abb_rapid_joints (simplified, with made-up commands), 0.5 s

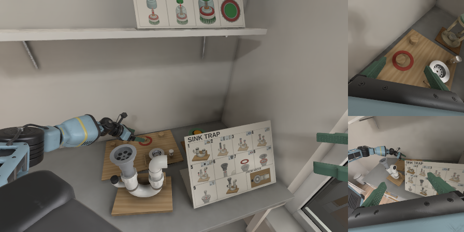R joints 63 49 -27 117 -76 66 -18, 443 -138 422, 23 89 -40, 96 -27 -4, 110. L joints 75 63 -89 60 -44 26 -58, 595 525 88, 69 -27 -67, -35 -94 2, 102. Torso joints 500. Base. Camera 117 41 645, 75 38 -55, 45 -89 0
T_ROB_R: MoveAbsJ [63.0,48.7,-26.8,117.1,-76.1,65.8,-18.5], v10, fine, tool0;
T_ROB_R: g_MoveTo 110.0;
T_ROB_L: MoveAbsJ [74.9,63.1,-88.9,60.0,-44.0,26.2,-58.0], v10, fine, tool0;
T_ROB_L: g_MoveTo 101.6;
Set_torso [500.1];
Set_base [0.0,0.0,0.0];

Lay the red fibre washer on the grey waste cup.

T_ROB_R: MoveAbsJ [63.0,48.7,-26.8,117.0,-76.1,65.9,-18.6], v10, fine, tool0;
T_ROB_L: MoveAbsJ [75.2,60.3,-91.5,57.6,-46.0,22.6,-53.5], v40, fine, tool0;
